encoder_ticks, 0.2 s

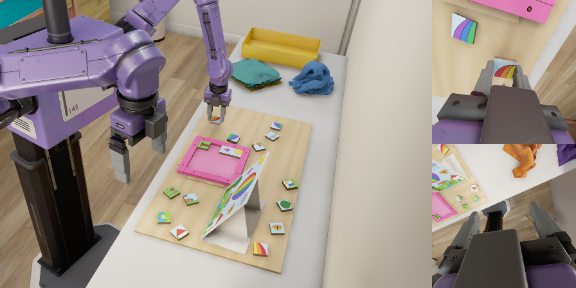R joints 140 36 59 74 -7 -128 77, 529 -246 1255, 0 0 -100, 0 -100 0, 94. L joints 158 38 -36 128 -49 -21 -62, 294 457 863, 0 0 -100, -95 -32 0, 38. Torso joints 776. Base. Camera 936 -708 1781, -37 69 -62, 85 52 7
3644,2454,2714,2893,1967,588,2928,94,3851,2482,1639,3505,1489,1810,1345,38,776,0,0,2048

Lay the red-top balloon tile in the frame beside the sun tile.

3643,2453,2714,2893,1968,588,2928,94,3784,2400,1764,3485,1653,1787,1551,27,776,0,0,2048
